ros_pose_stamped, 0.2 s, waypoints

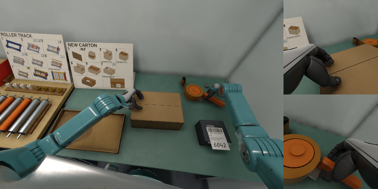R 661 -305 37, 10 19 -98, 89 -45 0, 46, tips 15 16 124, 21 77 125, 4 77 125. L 462 91 123, 16 -55 -82, -98 -15 -9, 45, tips 15 -17 125, 21 -76 126, 4 -77 126. Base. Head 12 52. Camera 132 16 624, 60 13 -79, 21 -98 0
right_pose: {position: {x: 0.6608, y: -0.3052, z: 0.0366}, orientation: {x: -0.848, y: -0.520, z: -0.090, w: 0.054}}
right_gripper: {position: 0.0457}
right_thumb: {thumb_x: 0.0147, thumb_y: 0.0164, thumb_z: 0.1243}
right_index: {index_x: 0.0211, index_y: 0.0772, index_z: 0.1253}
right_middle: {middle_x: 0.0044, middle_y: 0.0770, middle_z: 0.1251}
left_pose: {position: {x: 0.4623, y: 0.0914, z: 0.1230}, orientation: {x: 0.715, y: -0.632, z: 0.253, w: 0.159}}
left_gripper: {position: 0.0446}
left_thumb: {thumb_x: 0.0149, thumb_y: -0.0171, thumb_z: 0.1248}
left_index: {index_x: 0.0213, index_y: -0.0763, index_z: 0.1256}
left_middle: {middle_x: 0.0041, middle_y: -0.0771, middle_z: 0.1256}
base: {forward: 0.0000, left: 0.0000, turn_left: 0.000}
head: {pan: 0.210, tilt: 0.908}

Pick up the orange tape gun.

right_pose: {position: {x: 0.6609, y: -0.3051, z: 0.0364}, orientation: {x: -0.844, y: -0.526, z: -0.090, w: 0.054}}
right_gripper: {position: 0.0349}
right_thumb: {thumb_x: 0.0147, thumb_y: 0.0219, thumb_z: 0.1243}
right_index: {index_x: 0.0211, index_y: 0.0727, index_z: 0.1253}
right_middle: {middle_x: 0.0044, middle_y: 0.0724, middle_z: 0.1251}
left_pose: {position: {x: 0.4625, y: 0.0910, z: 0.1183}, orientation: {x: 0.714, y: -0.635, z: 0.249, w: 0.159}}
left_gripper: {position: 0.0417}
left_thumb: {thumb_x: 0.0111, thumb_y: -0.0188, thumb_z: 0.1243}
left_index: {index_x: 0.0213, index_y: -0.0761, index_z: 0.1255}
left_middle: {middle_x: 0.0040, middle_y: -0.0751, middle_z: 0.1246}
head: {pan: 0.192, tilt: 0.897}
